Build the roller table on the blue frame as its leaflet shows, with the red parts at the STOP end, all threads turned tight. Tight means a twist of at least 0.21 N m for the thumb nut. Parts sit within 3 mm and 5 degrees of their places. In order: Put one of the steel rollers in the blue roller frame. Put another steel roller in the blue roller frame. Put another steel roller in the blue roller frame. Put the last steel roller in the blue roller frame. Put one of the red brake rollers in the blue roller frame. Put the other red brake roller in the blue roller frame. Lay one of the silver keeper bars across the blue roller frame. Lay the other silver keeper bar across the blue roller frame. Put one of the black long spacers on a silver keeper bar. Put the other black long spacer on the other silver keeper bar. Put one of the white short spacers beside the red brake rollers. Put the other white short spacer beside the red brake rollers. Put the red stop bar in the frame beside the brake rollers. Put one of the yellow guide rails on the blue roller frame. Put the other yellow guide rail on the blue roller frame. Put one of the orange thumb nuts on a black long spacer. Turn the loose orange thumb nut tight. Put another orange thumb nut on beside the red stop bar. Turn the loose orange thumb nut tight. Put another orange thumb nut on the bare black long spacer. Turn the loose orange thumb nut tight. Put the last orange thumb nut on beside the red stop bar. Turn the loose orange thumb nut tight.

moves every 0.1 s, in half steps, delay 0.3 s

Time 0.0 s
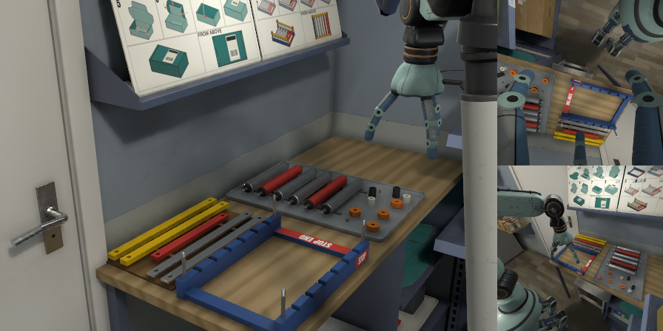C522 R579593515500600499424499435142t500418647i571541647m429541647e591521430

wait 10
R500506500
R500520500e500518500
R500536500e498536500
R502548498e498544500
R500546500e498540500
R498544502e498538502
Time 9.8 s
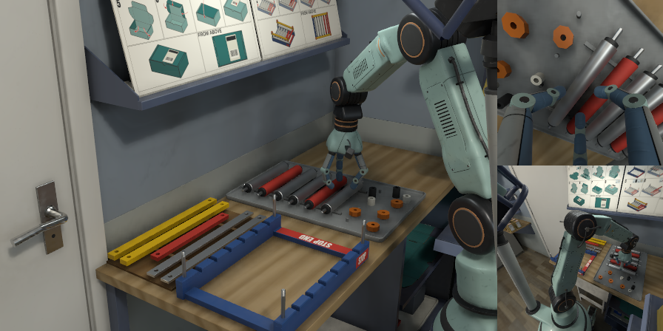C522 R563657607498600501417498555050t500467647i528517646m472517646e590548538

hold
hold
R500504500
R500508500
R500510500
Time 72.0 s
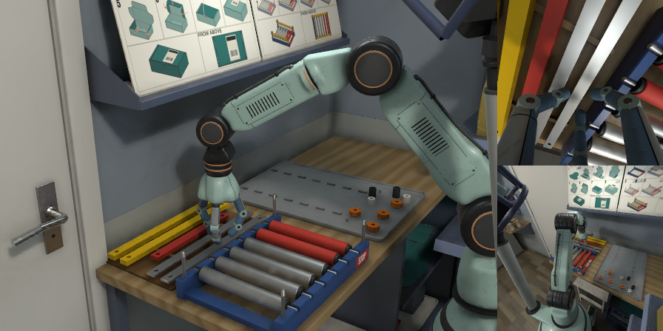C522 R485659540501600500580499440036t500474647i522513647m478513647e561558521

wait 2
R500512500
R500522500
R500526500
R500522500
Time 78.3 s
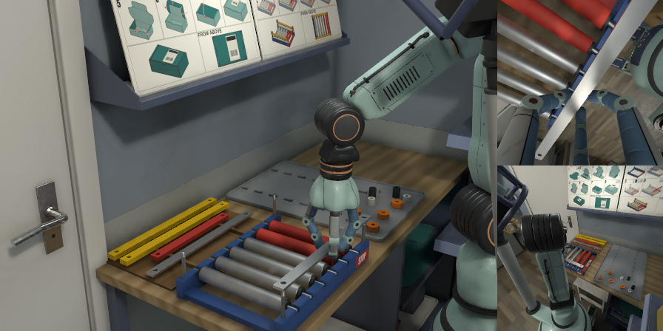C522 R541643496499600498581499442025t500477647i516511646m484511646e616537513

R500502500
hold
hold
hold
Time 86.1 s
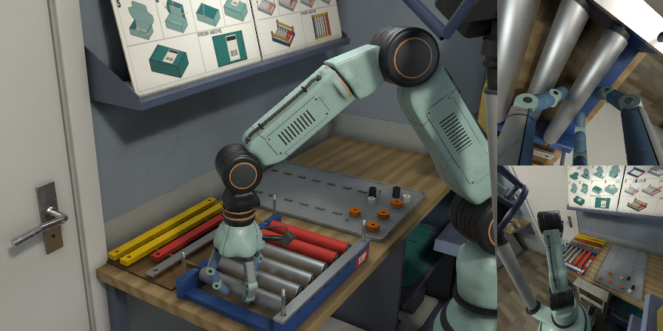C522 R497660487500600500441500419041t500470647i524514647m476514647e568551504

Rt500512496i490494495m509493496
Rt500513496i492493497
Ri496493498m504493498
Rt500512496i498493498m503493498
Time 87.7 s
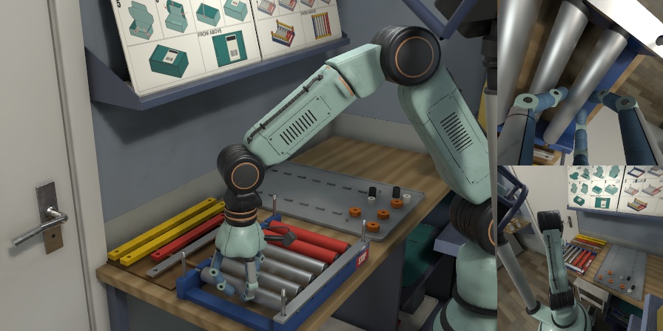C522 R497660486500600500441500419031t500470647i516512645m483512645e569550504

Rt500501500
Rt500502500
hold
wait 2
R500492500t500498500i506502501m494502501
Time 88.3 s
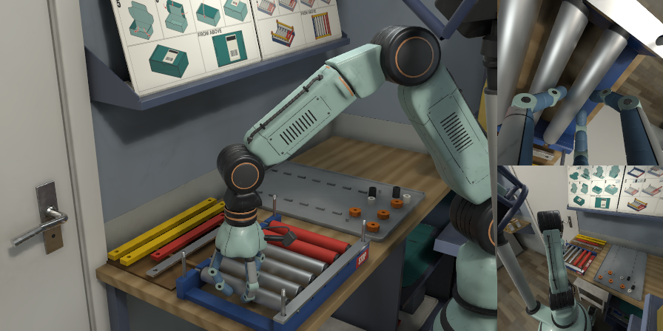C522 R498660486500600500441500419036t500469647i519514645m480514645e569550504

R500482500i508502501m493502501
R498470504500504500500m493502501
R493464510500512502500t500506500i500498501m501498501
R484462529502528504500t500506500i498498501
R473464550502544504500t500506500
R460470576502558506500t500503499i498499499m503498499
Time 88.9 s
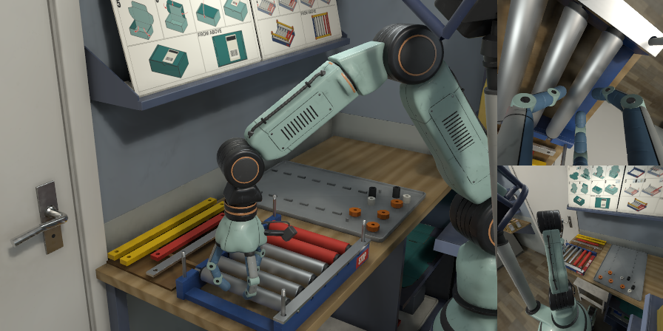C522 R497655487500600500439500421046t500467647i526515646m474516646e571549505

R454480599502568508500t500506498i493496498m507496498
R454492611502572508500t500501500i499500500m501500500
R457502615502574508500m499501501
R459516615500576508500
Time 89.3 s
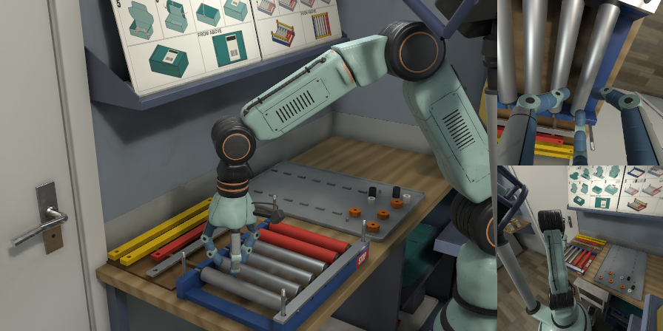C522 R490648500497600502415498448036t500474646i523513646m478513646e571549508

R465526612498576508500
R472538604496574504500t500499500
R477546589494568500500
R482542571494558496500
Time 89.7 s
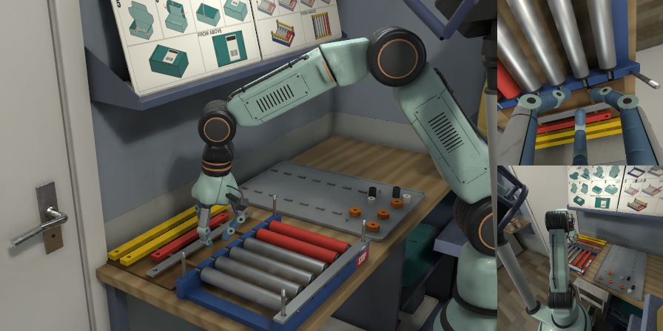C522 R481649522494600505400494495034t500475647i522513646m479513647e566553513

R485530555492548494500
R488516539494532494500
R491508523496518496500
R497502510498508498500
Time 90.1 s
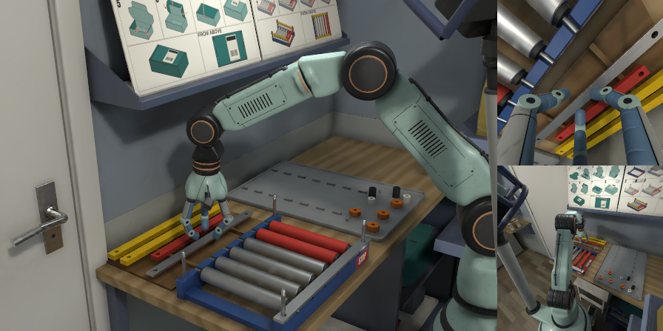C522 R476658543497600502413496549036t500474647i522513646m478513647e555564523

R498500502
R500500500500500500500
hold
hold
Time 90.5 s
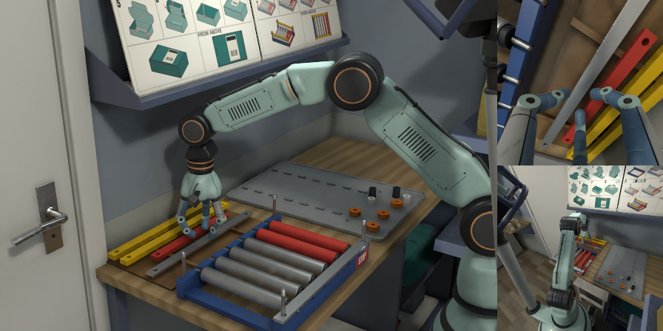C522 R474660547500600499420500559036t500474647i522513646m478513647e553567525

hold
R498512500
R498524500
R498526502
R500522502
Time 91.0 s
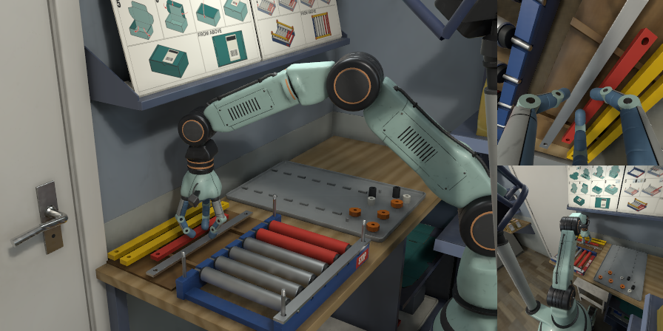C522 R474660547500600499420500559036t500474647i522513646m478513647e553567525

R500512500
hold
R500500500
Rt500505500i496498500m505497500
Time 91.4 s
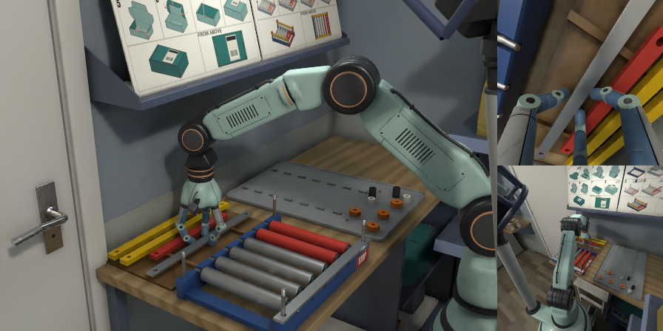C522 R474665548500600499420501559036t500474647i522513646m478513647e551569526

hold
Rt500505500i496497500
Rt500501499i500499500m501499499
Rt500505498i497497498m505496497
Rt500506497i495496497m506495496
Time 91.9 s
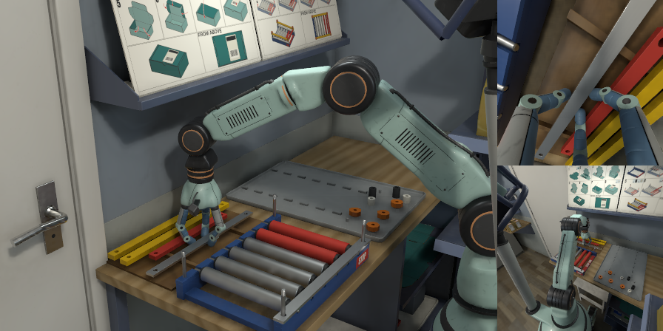C522 R474665548500600499420500559030t500477647i520512647m481512647e551569526

Rm506495497
Rm504495499
Ri498496499m502495499
hold
hold
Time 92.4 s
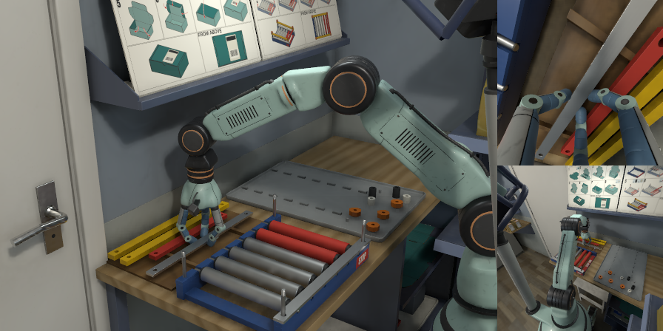C522 R474665548500600499420501559026t500477647i517511645m484511645e551569526

R500490500
R500480498
R502476496
R508478494502500502500
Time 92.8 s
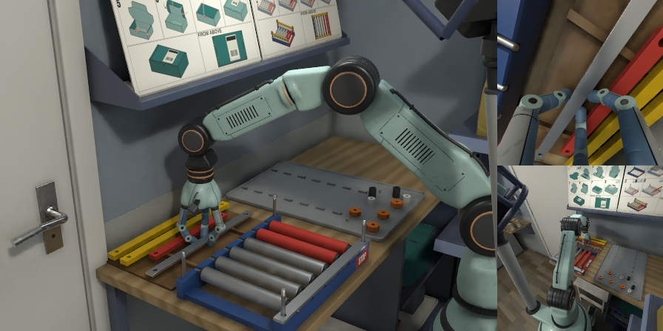C522 R474665548500600499420501559026t500477647i517511645m484511646e551569526

R517480485504500506500i499496499m501495499
R526476472507500510500
R536456464506500508500
R538434462
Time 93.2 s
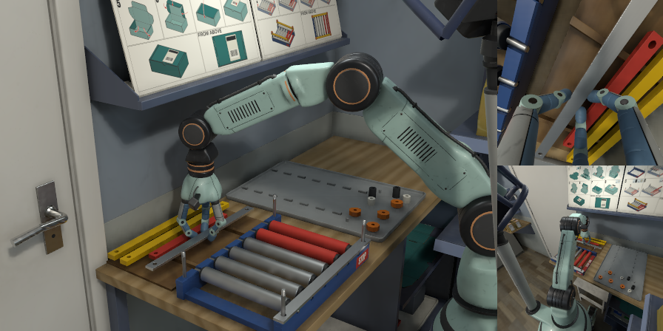C522 R475660547499600501420499559026t500477647i517511645m484511646e555564524

R534426462498498498500
R532430466496500494500t500507498i500496500m501495499
R532450470496500492500
R534472472494500492500
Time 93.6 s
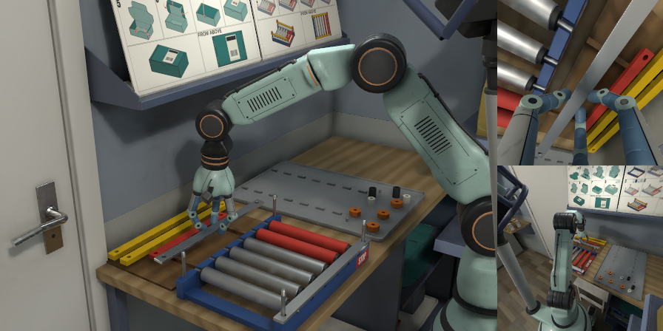C522 R481652540494600504420493559026t500476647i517511645m484510646e564555520

R527490480494500494500
R517500489
R508500496500500496500
hold
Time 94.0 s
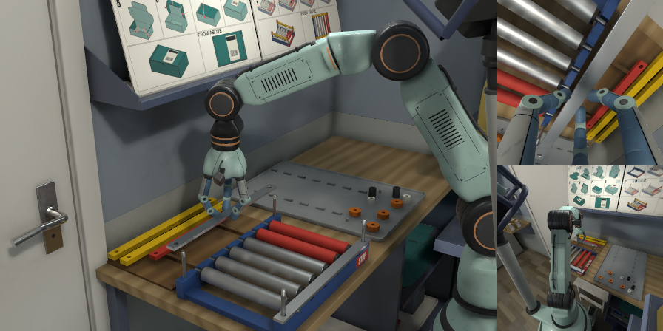C522 R489640533498600501419498559026t500476647i517511646m483510646e571550517

hold
hold
hold
hold
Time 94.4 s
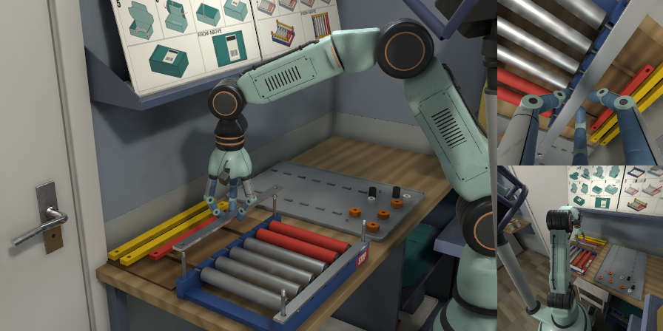C522 R491640531501600500419501559026t500476647i517511646m483510646e572549516

hold
R498506500
R498510500500498500500
R500510500
R500510500
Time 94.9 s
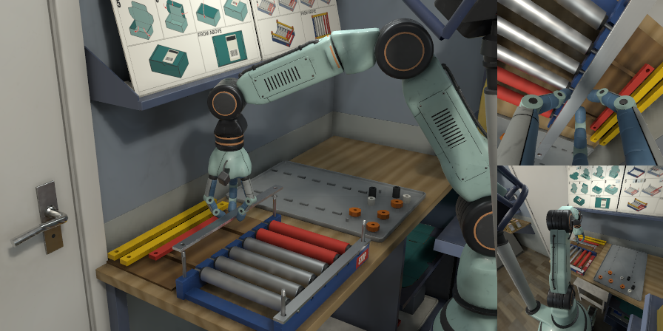C522 R491641532501600500419501559026t500476647i517511646m483510646e572550517

R500510500
R500510500
hold
hold
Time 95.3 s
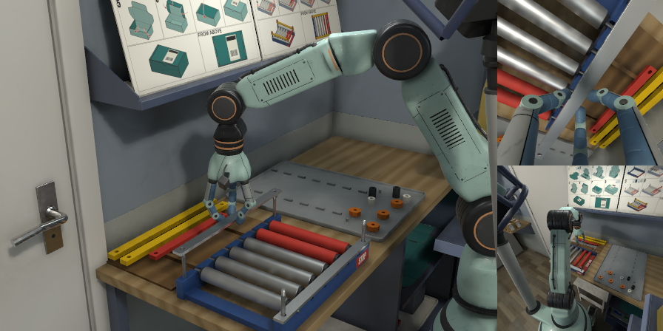C522 R491643532501600500419501558026t500476647i517511646m483510646e571550517

hold
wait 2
R500510500
R500522500
R500536500
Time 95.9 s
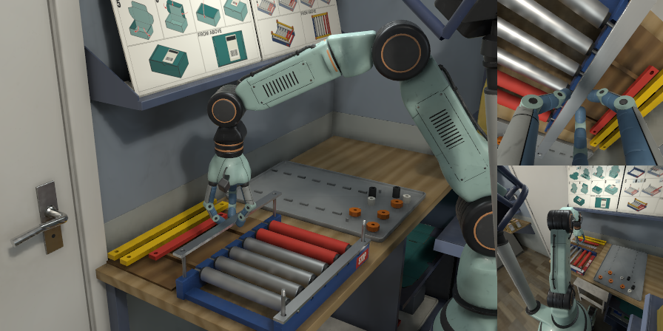C522 R491644532501600500419501558026t500476647i517510646m483510646e571550517

R500546500
R500544500
R498536500
R498524500
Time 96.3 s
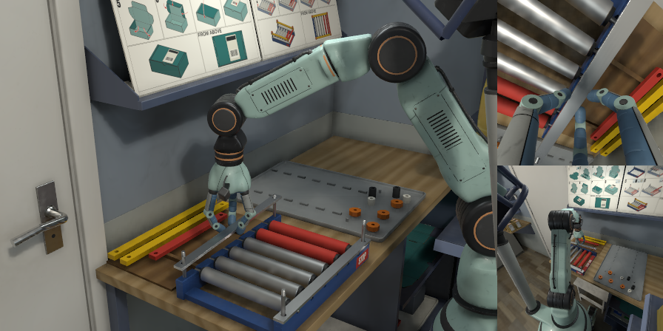C522 R491651532501600500419501558026t500476647i517511646m483510646e568552517

R500516500500500502500
hold
hold
hold
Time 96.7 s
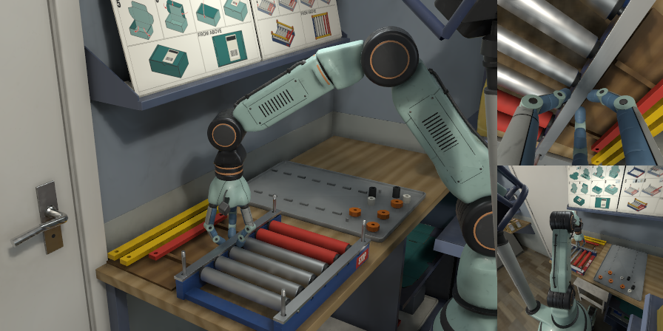C522 R491657532500600500419500558026t500476647i517510646m483510646e566553518

R500502500t500506498i500497499m500497499
Rt500502500i500499500m500499500
Rt500499500i501501500m499501500
Rt500497500i503502500m497502500
Rt500495499i505502500m495502500
Rt500495499i507503500m492503500
Rt500498499i505502500m494502500
Ri503501501m497502500
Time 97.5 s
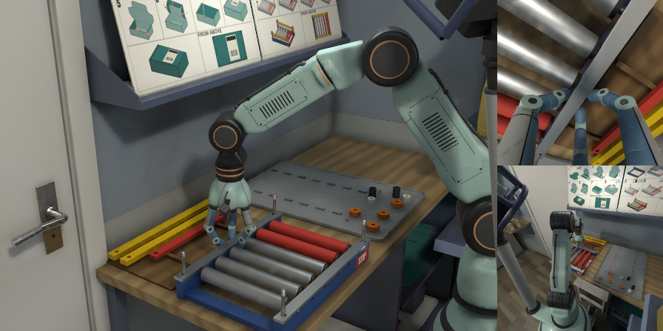C522 R491658532500600500419500558029t500475647i518511646m483511646e566553518

R500498500t500501500
R500486500t500501500
R502474502t500504500i496498500m504498500
R517466511t500504500i495497500
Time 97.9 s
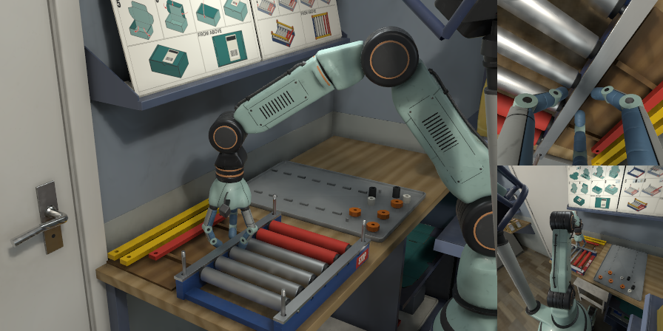C522 R491658532500600500419500558041t500471646i524514646m476514646e566553518

R535464522t500504500m504497500
R560462539t500501500i498499499m501499500
R581460551502500498500t500504499i494497498m506496498
R598460562t500501500i497499499m502499499
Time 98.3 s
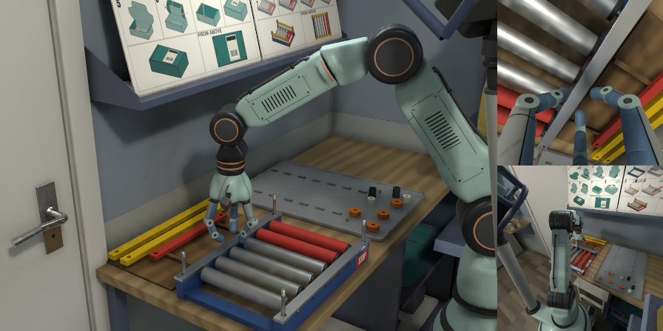C522 R492653533500600500419500558035t500474646i522513647m478513646e569551518

R604466570502500500500t500504499i494497498m505497498
R605478578t500499501i502501501m498501501
R603490582502500498500t500500501
R601500586
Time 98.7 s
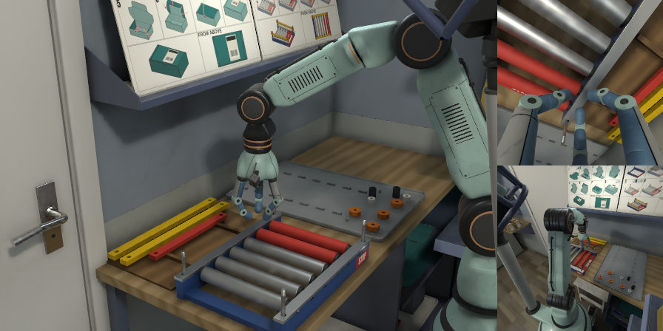C522 R512644545500600500419500558026t500477646i517510646m483510645e588542517

R599508588
R598514592
R596518595
R596522593500498498500
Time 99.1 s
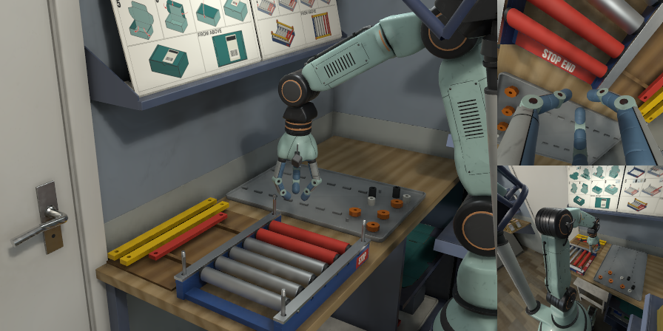C522 R534642563499600501419499558028t500477647i518511646m481511646e596540516

R594524593
R596524593
R594526593
R589530587
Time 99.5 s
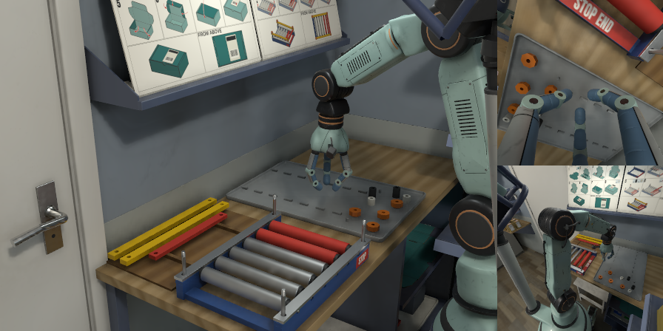C522 R554646583499600500418499558028t500477647i519511646m481511646e596540521

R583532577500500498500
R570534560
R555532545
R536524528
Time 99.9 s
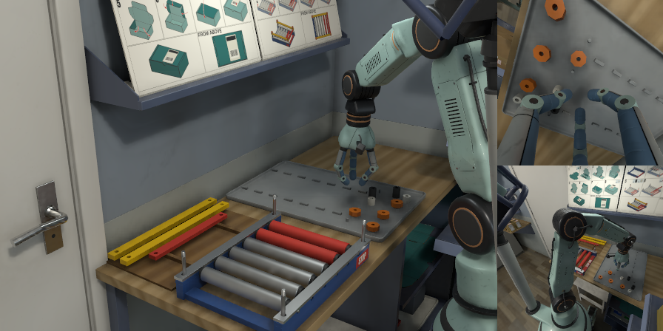C522 R574651602499600500418499558028t500477647i519511646m481511646e595544533

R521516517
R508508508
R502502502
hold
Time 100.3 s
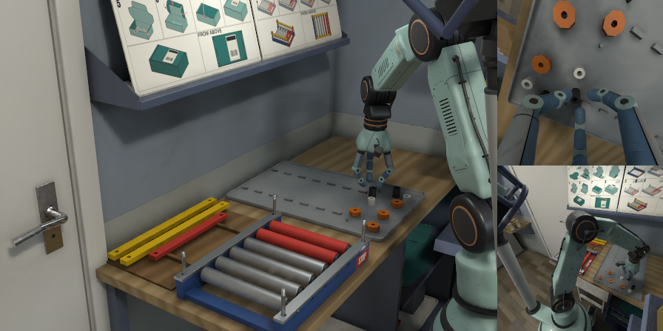C522 R584657611499600499418500558028t500477647i519511646m481511646e596546540

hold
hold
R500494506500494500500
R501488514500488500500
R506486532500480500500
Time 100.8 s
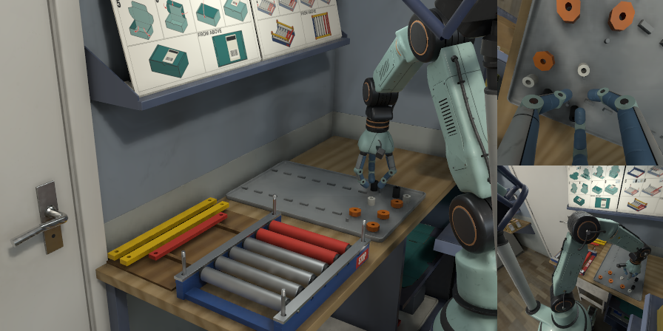C522 R585658611500600500418500558028t500477647i519511646m481511646e596546540

R513488545500474498500
R515500545500476498500
R514512537500480500500
R512514525500486500500
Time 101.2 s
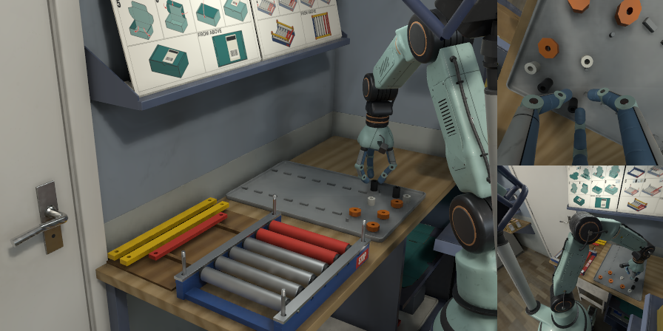C522 R586655616500600500412500548028t500477647i519511646m481511646e596547542

R509510516500490500500
R504506508
hold
hold
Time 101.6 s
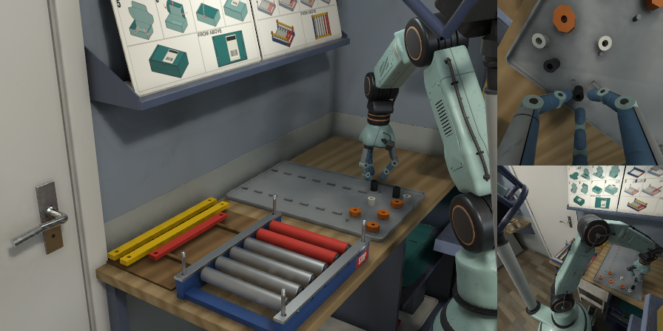C522 R589657623500600499406500535028t500477647i519511646m481511646e597551549

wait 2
R498506500
R498514500
R500524500
R500528500
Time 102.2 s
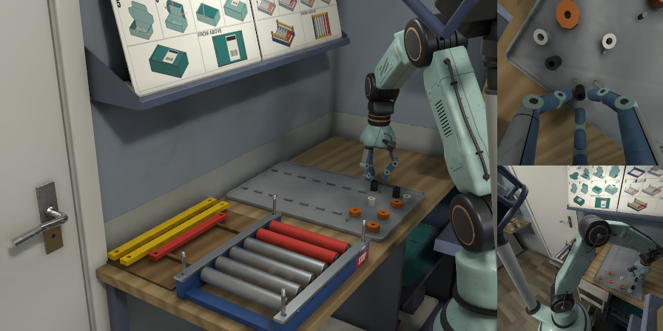C522 R589658624500600499406500534028t500477647i519511646m481511646e597551550

R500524500
R500516500
hold
R500502500
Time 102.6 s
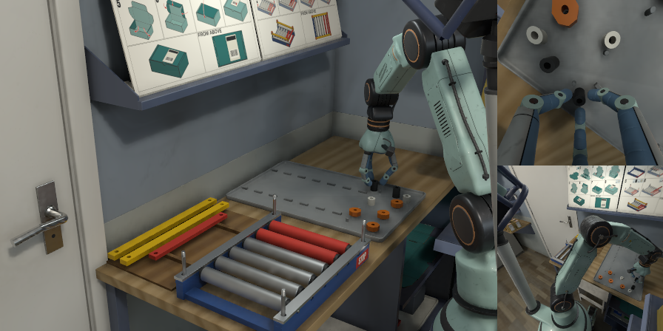C522 R588663624500600499406500534028t500477647i519511646m481511646e596553552

Rt500506500i496498500m504498500
hold
Rt500506500i496497500m504498500
Rt500506500i496497500m504498500
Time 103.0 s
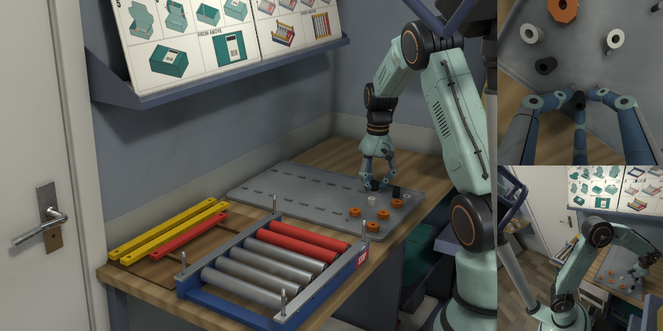C522 R588664624500600499406500534028t500477647i519511646m481511646e596553552

Ri496497500m504498500
Rt500501500i499499500m504497500
Rt500504498i496498498m504497498
Rt500506496i492496495m507496495
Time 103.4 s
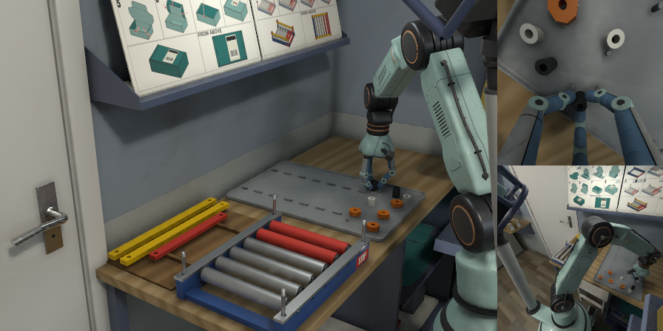C522 R588664624500600499406500534017t500485647i515508647m485509647e596553552

Rm506496496
Ri493496496
Ri494496497
Ri495496497
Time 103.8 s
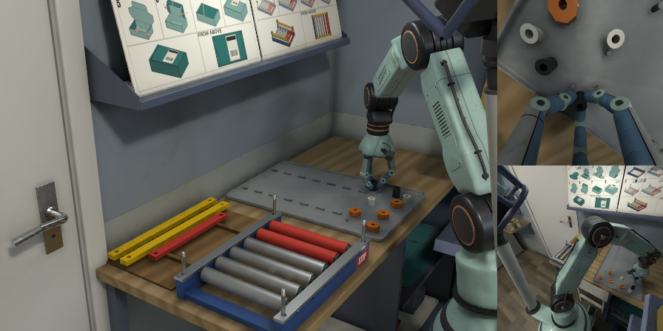C522 R588664624500600499406500534015t500485646i513508646m486508646e596553552

hold
R500498500
R500488500
R500476498
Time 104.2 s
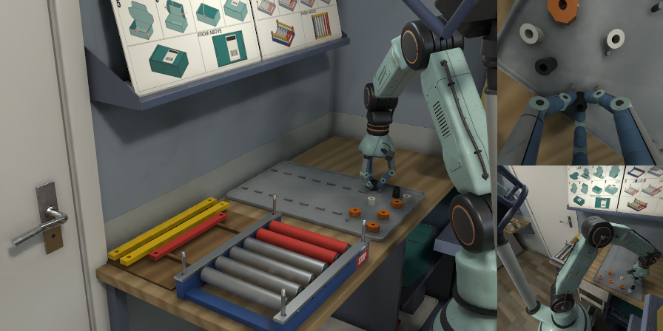C522 R588664624500600499406500534015t500485646i513508646m486508646e596553552

R489468489500506500500
R477468475500512500500
R457470456500516500500
R438472438500518500500
